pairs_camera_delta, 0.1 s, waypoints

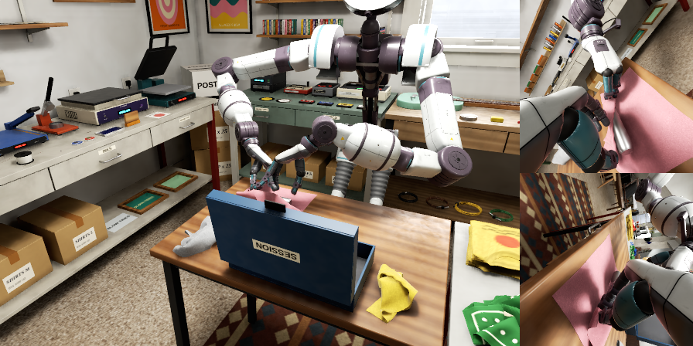R -14 56 1372, -31 90 -29, 89 17 -42, 0, tips 21 46 154, 31 63 155, 6 58 153. L 91 52 1267, -14 99 10, 89 17 -43, 49, tips 21 -23 153, 30 -93 155, 5 -92 154. Base. Camera 1456, -2 -91 -42

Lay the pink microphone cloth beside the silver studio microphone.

R: position x=+0 y=+0 z=+0 rotation rx=+0.7 ry=+0.1 rz=-0.4 thumb thumb_x=+3 thumb_y=+24 thumb_z=-9 index index_x=-2 index_y=-15 index_z=-6 middle middle_x=+0 middle_y=-3 middle_z=-2 | L: position x=-23 y=+12 z=-21 rotation rx=+7.6 ry=+1.5 rz=-3.6 grip=+1 thumb thumb_x=+0 thumb_y=+0 thumb_z=+0 index index_x=+0 index_y=+0 index_z=+0 middle middle_x=+0 middle_y=+0 middle_z=+0 | base forward=+0 left=+0 turn_left=+0.0
